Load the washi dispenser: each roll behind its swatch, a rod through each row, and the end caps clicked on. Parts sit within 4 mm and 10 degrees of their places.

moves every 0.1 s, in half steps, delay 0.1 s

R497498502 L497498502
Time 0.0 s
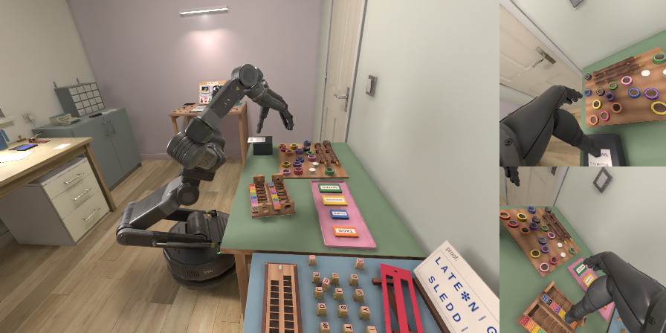C528 R519566454500600500596500527096t515488623i521606624m504606625r487607622l472604602e446566413 L530577543500600500404500473096t515512623i521394624m504394625r487393622l472396602e479553606

R498498501 L498500501
R498500501
Re500494493 Le500492500
Re497488488 L498500501e498484504
R497498502e495482484 L497498502e496480505
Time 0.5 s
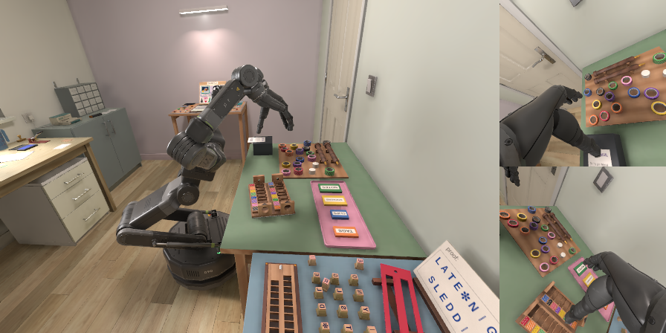C528 R519566454500600500596500527096t515488623i521606624m504606625r487607622l472604602e445565412 L530577543500600500404500472096t515512623i521394624m504394625r487393622l472396602e478552607

Re497482483 Le499482506
Re497480483 Le496478505
Re494476483 Le493472504
Re494476480 Le492470503
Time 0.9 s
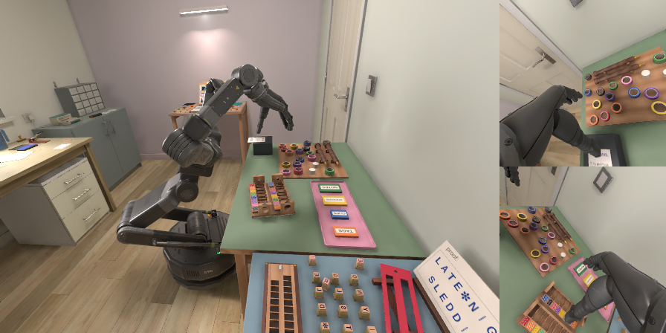C528 R519566454500600500596500527096t515488623i521606624m504606625r487607622l472604602e444562409 L530577543500600500404500473096t515512623i521394624m504394625r487393622l472396602e478548608

Re494472480 Le492468503
Re494472480 Le492468503
Re494472480 Le491466501
Re494472483 Le490466499
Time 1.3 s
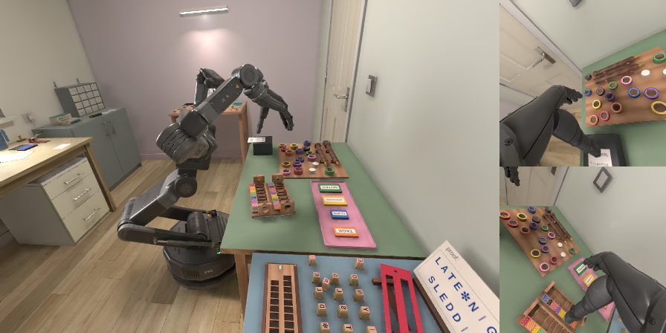C528 R519566454500600500596500527096t515488623i521606624m504606625r487607622l472604602e442556405 L530577543500600500404500473096t515512623i521394624m504394625r487393622l472396602e476542609

Re495474484 Le492468498
Re493474485 Le492470498
Re494474487 Le492470498
R497496502e493472488 Le493470497
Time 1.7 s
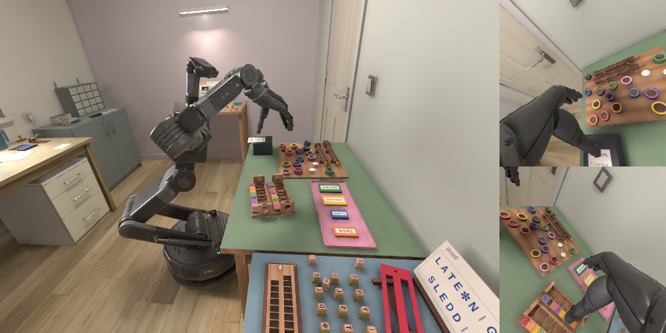C528 R519566454500600500596500527096t515488623i521606624m504606625r487607622l472604602e441550402 L530577543500600500404500472096t515512623i521394624m504394625r487393622l472396602e474535609

Re493470488 L497498502e492470495
Re491470489 L496496500e492472495
Re493474493 Le495476496
R498496501e492478495 L498498501e497482495
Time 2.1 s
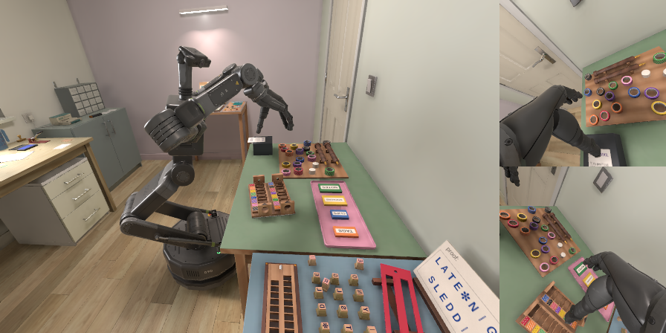C528 R519566454500600500596500527096t515488623i521606624m504606625r487607622l472604602e439543399 L530577543500600500404500473096t515512623i521394624m504394625r487393622l472396602e472528608

Re492482495 Le497484495
L498496501
R497494502e496488498 L497494502e498490497
Le499494498
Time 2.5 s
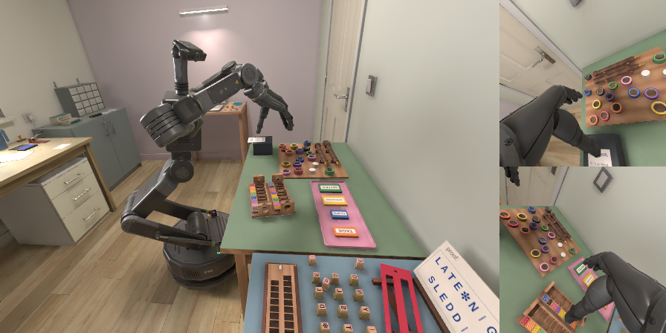C528 R519566454500600500596500527096t515488623i521606624m504606625r487607622l472604602e438540399 L530577543500600500404500473096t515512623i521394624m504394625r487393622l472396602e472526608

hold
hold
hold
L498496501
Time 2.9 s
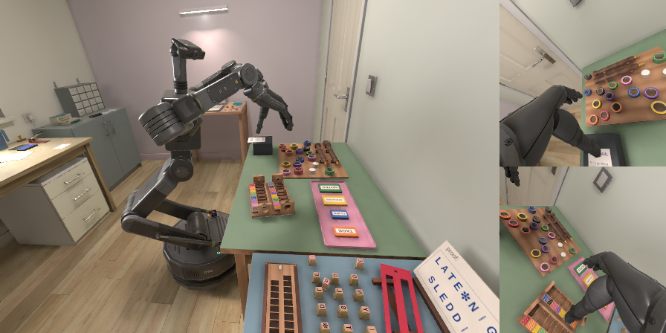C528 R519566454500600500596500528096t515488623i521606624m504606625r487607622l472604602e438539399 L530577543500600500404500473096t515512623i521394624m504394625r487393622l472396602e471525608

hold
hold
B500498495
B501493486
B503488475
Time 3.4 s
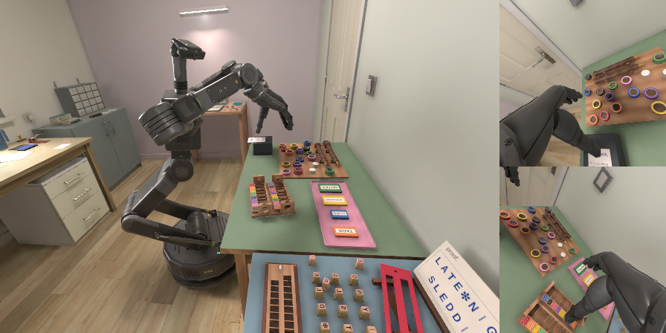C528 R518566453500600500596500527096t515488623i521606624m504606625r487607622l472604602e436539397 L530577541500600500404500473096t515512623i521394624m504394625r487393622l472396602e473525606

B504483466
B504479457
B504475448
B504471440
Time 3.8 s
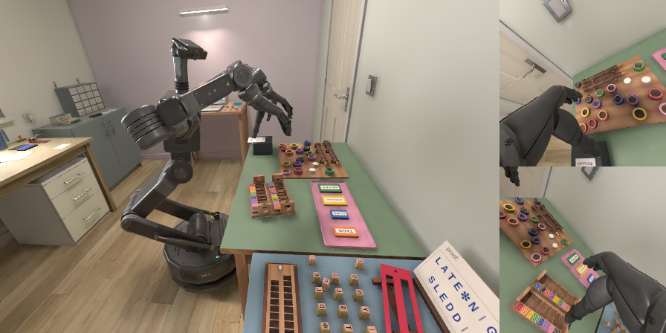C528 R514566437500600500598500518096t515488623i521606624m504606625r487607622l472604602e428539390 L534577524500600500402500482096t515512623i521394624m504394625r487393622l472396602e482525595

B505467433
B505465428
R498498501 B506463423
B506461420
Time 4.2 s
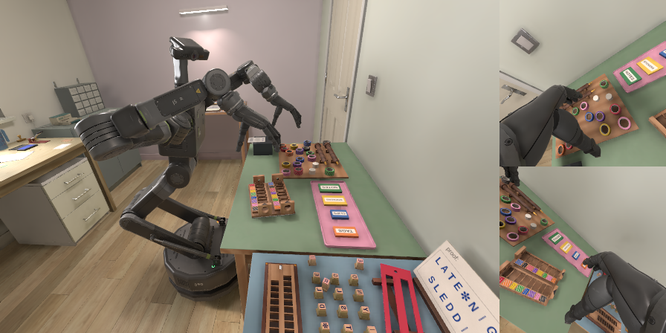C528 R498566401500600500600500496096t515488623i521606624m504606625r487607622l472604602e400539372 L536577482500600500400500504096t515512623i521394624m504394625r487393622l472396602e502525557

B506460417
B505460417
B505460416
B506461419
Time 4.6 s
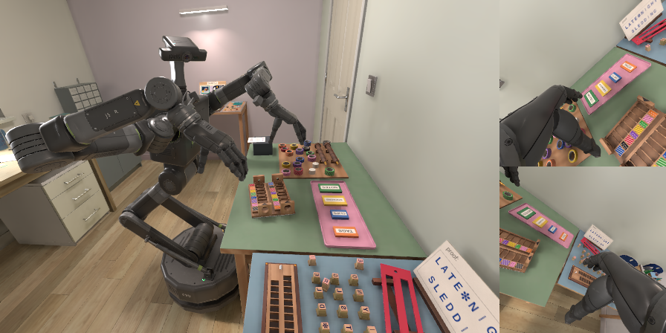C528 R474566370500600500597500475096t515488623i521606624m504606625r487607622l472604602e376539364 L529577441500600500403500525096t515512623i521394624m504394625r487393622l472396602e511525527

B506462422
B506464427
B505467432
B505470438
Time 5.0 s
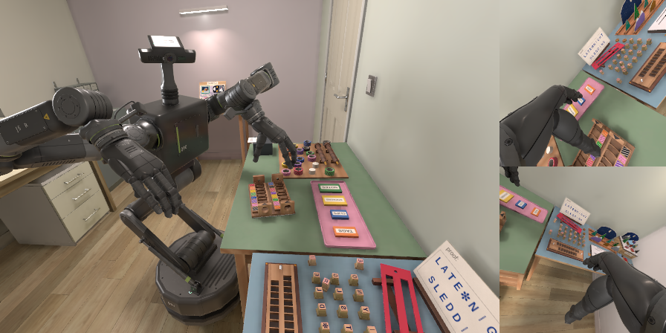C528 R443566344500600500589500454096t515488623i521606624m504606625r487607622l472604602e346539359 L512577400500600500411500546096t515512623i521394624m504394625r487393622l472396602e514525488

B504474446
B504478455
B503483465
B502488474
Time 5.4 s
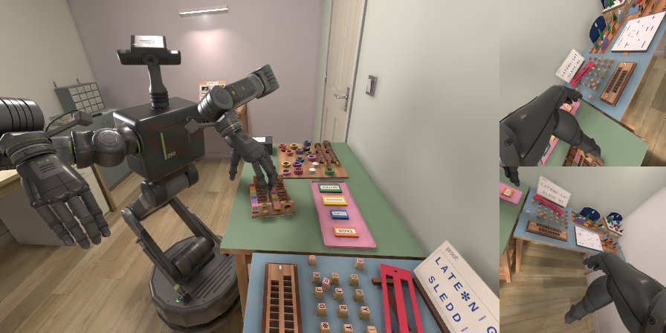C528 R416566329500600500580500440096t515488623i521606624m504606625r487607622l472604602e324539361 L494577374500600500420500560096t515512623i521394624m504394625r487393622l472396602e511525461

B501493484
hold
hold
hold
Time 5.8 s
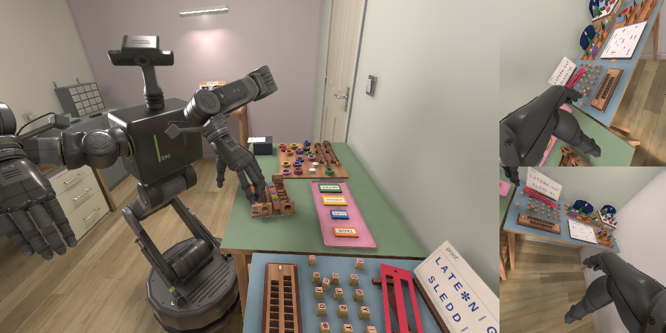C528 R407566326500600500576500436096t515488623i521606624m504606625r487607622l472604602e317539362 L487577366500600500424500564096t515512623i521394624m504394625r487393622l472396602e509525452

hold
hold
hold
hold
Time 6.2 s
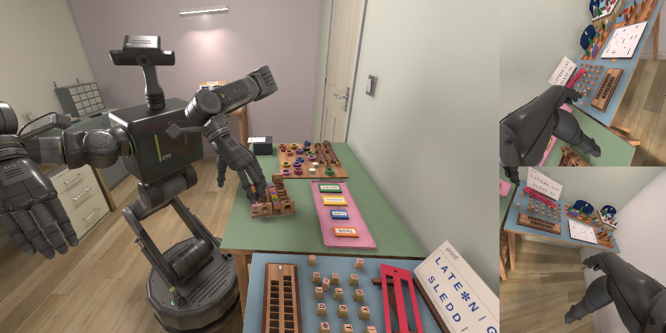C528 R408566326500600500577500436096t515488623i521606624m504606625r487607622l472604602e317539362 L488577367500600500423500564096t515512623i521394624m504394625r487393622l472396602e509525452

hold
hold
Ri499500500m500491500r500498500
Ri497500500m500470494r500475500l501490505
Ri495500500m501447474r501445484l504460505
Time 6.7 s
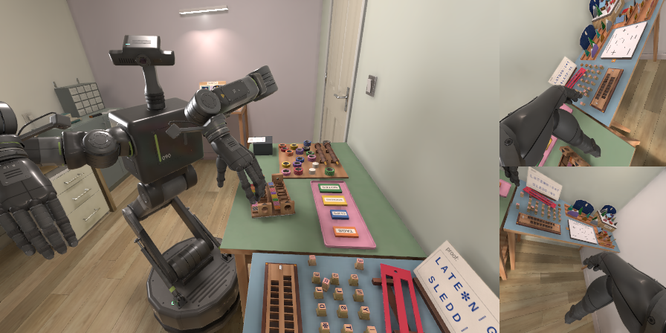C528 R408566326500600500577500436096t515488623i521606624m504601625r487605622l472604602e317539362 L488577367500600500423500564096t515512623i521394624m504394625r487393622l472396602e509525452

Ri495500500m502449453r502441459l507438483
Rm502470457r502462446l506448457
Rr501487462l503476456
Rr501499484l500498473
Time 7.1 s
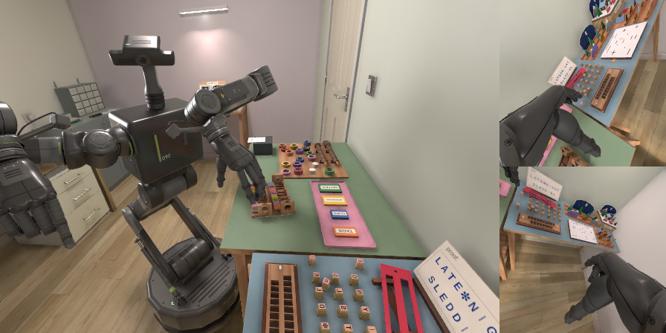C528 R408566326500600500577500436072t515488623i515605624m506544578r489540575l479538577e317539362 L488577367500600500423500564096t515512623i521394624m504394625r487393622l472396602e509525452

Rl500501491
Rr500500499l500501497
Rr500500499l501500499 Li499500500m500507500r500502500
Li497500500m500533494r500520501l501508504
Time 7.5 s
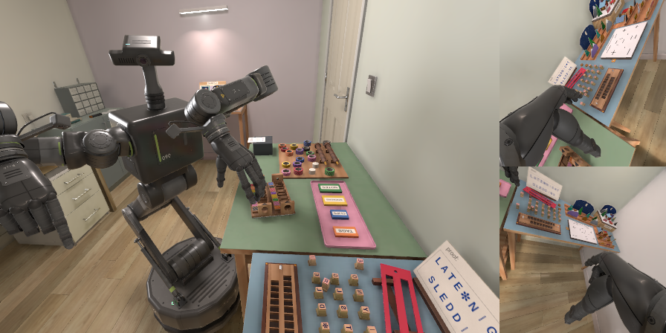C528 R408566326500600500577500436072t515488623i515605624m506543575r490540567l478539560e317539362 L488577367500600500423500564096t515512623i521394624m504394625r487393622l472396602e509525452

Li495500500m501555473r501552487l503537506
Li495500500m502551457r502562457l507561486
Lm502528461r502542447l506553460
Lr502514461l505527456
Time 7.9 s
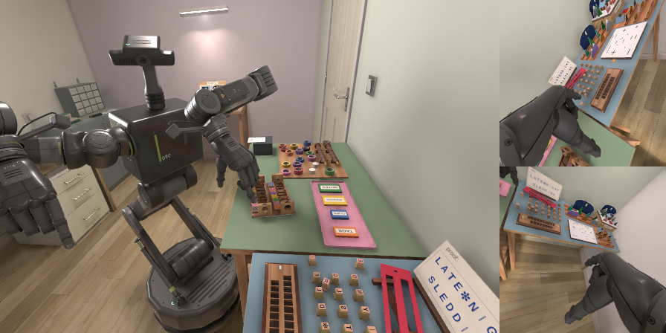C528 R408566326500600500577500436072t515488623i515605624m506543575r490540566l479539560e317539362 L488577367500600500423500564072t515512623i515395624m506455585r489459583l478457590e509525452

Lm500503492r501501487l501504474
Lm500500494r500500498l500500491
Lr500500498
Ll500500498
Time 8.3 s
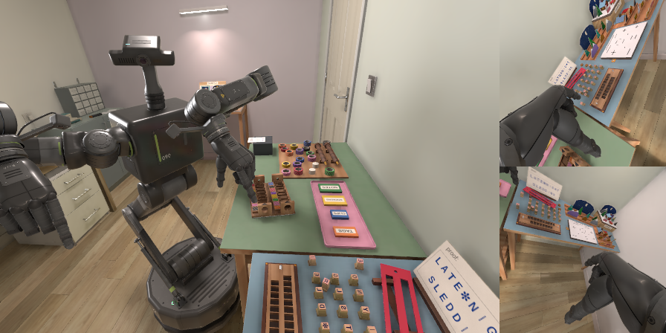C528 R408566326500600500577500436072t515488623i515605624m506543575r490540566l479539560e317539362 L488577367500600500423500564072t515512623i515395624m506457576r490460569l479461563e509525452

Lr500500498l500500498
Lr500500498
Ll500500498
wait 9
R502504499504504495500t500503501i500491502 L509500518498498501500t500497501i500509502
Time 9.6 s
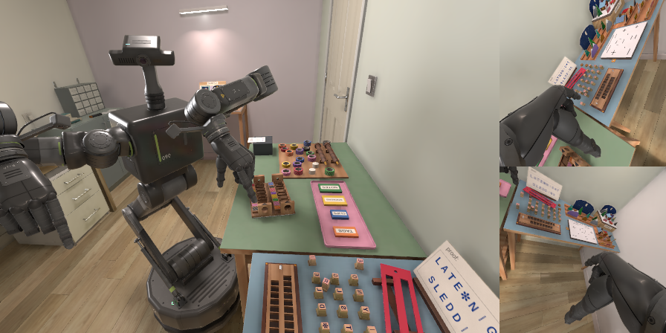C528 R408566326500600500577500436072t515488623i515605624m506543575r490540566l479539560e317539362 L488577367500600500423500564072t515512623i515395624m506456574r490460566l478461560e509525452

R502510496510508489500t500509502i500486502 L521504537496494500500t500491502i500514502
R503518493515512483500t500511501i500484501 L535508559493492500500t500489501i500516501
R505524492519516478500t500511500i500488500 L545510576493488500500t500489500i500512500
R505530490523518473500t500510500i500489500 L555512591491486501500t500490500i500504500e547504586
